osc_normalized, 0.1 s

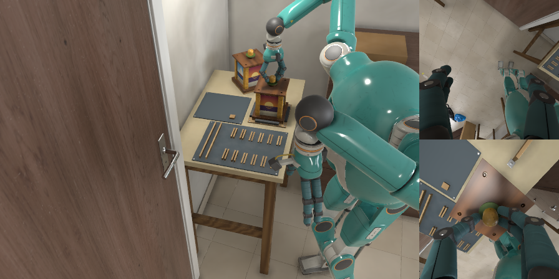R 204 -470 195, 0 0 -100, -98 -21 0, 29, tips 0 -24 146, 12 23 147, -12 22 146. L 398 351 418, 0 -1 -100, 0 -100 1, 126, tips 0 75 145, 12 -74 147, -12 -74 147. Base. Camera 671 896 1111, -10 -74 -66, -98 17 -5

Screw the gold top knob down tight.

[0.001, 0.003, 0.001, 0.000, 0.001, 0.324, 0.54, 0.000, 0.000, 0.000, 0.000, 0.000, 0.000, 0.000, 0.000, 0.000, 0.000, 0.000, 0.000, 0.000, 0.000, 0.000, -1.00, 0.000, 0.000, 0.000, 0.000, 0.000, 0.000, 0.000, 0.000, 0.000, 0.000, 0.000, 0.000]
